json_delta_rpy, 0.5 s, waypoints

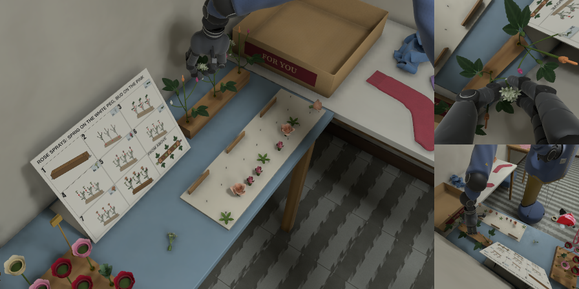R 397 -1080 196, 10 -22 -97, 95 -26 16, 0, tips 0 -11 177, 15 10 178, -15 10 177. Base. Camera 730 -60 1183, -22 -58 -78, -94 35 0

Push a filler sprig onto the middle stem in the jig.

{"arm": {"position": {"x": -1.2, "y": 4.0, "z": -1.0}, "rotation": {"roll": -0.2, "pitch": 0.1, "yaw": 0.0}, "thumb": {"thumb_x": 0.0, "thumb_y": 3.2, "thumb_z": -1.1}, "index": {"index_x": 0.0, "index_y": -4.7, "index_z": -1.7}, "middle": {"middle_x": 0.0, "middle_y": -0.4, "middle_z": -0.2}}, "base": {"forward": -0.1, "left": 0.0, "turn_left": 0.0}}
